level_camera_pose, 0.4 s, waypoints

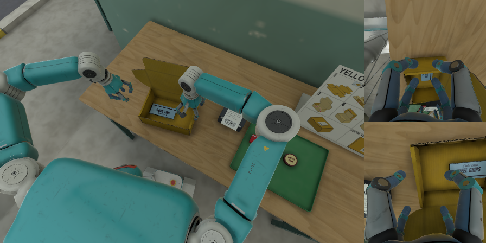R 12 701 353, -1 100 1, -39 -1 92, 93, tips 0 -53 123, 53 0 123, 0 53 123, -53 0 123. L -285 679 418, 23 97 5, -46 6 89, 40, tips 0 26 123, 26 0 123, 0 -27 123, -26 0 123. Base. Camera 1632, -3 92 38, 100 4 0
R503675338499600501461499592093t500500500i500500500m500500500r500500500 L429670354523597505454506589040t500500500i500500500m500500500r500500500 B500500500

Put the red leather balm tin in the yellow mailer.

R538674326499600501469499595094m500501500r499500500
